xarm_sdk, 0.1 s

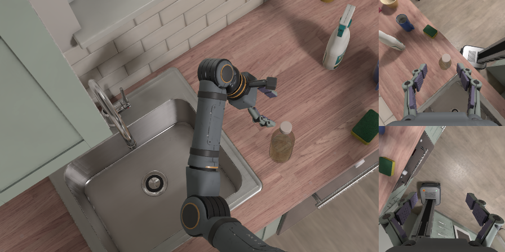R 642 -215 1206, 0 0 -100, 0 -100 0, 106. L 512 395 1227, 12 -57 -82, -98 -21 0, 70. Camera -28 311 2549, 31 19 -93, 32 -94 -8
right.set_servo_cartesian([641.6, -215.4, 1205.7, 179.9, 0.1, 0.0])
right.set_gripper_position(850)
left.set_servo_cartesian([512.4, 395.2, 1227.4, 179.9, -35.4, -77.6])
left.set_gripper_position(564)

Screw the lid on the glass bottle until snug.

finish()
